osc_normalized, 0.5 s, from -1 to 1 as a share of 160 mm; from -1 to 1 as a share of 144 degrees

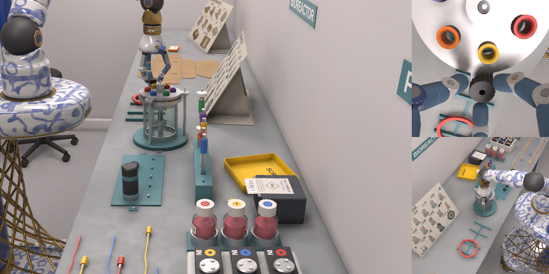R 400 210 196, -1 0 -100, -100 0 1, 30, tips 0 -23 147, 20 12 147, -20 12 147. Base. Camera 702 -1297 668, -7 91 -41, 100 9 3

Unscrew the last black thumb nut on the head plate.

[-0.004, -0.008, -0.022, 0.000, -0.001, 0.006, 0.88, 0.000, 0.037, -0.008, -0.035, -0.027, -0.009, 0.034, -0.015, -0.010, 0.000, 0.000, 0.000]
